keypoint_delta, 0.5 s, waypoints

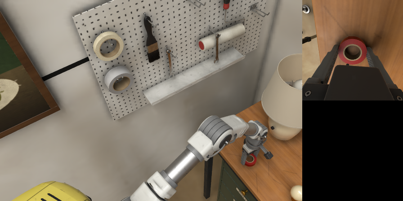R 296 1279 637, 0 100 0, 88 0 47, 60. Camera 1295, -10 77 62, 99 13 0

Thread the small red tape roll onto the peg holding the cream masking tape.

R499422500506500506488501497
